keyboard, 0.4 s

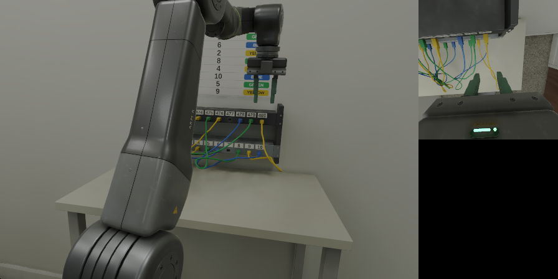R 170 46 796, 2 100 10, 98 0 -19, 38. Base. Camera 1144, 1 22 98, 100 -3 0

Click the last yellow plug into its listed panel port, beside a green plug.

> a14 r14 s73 i6 l1
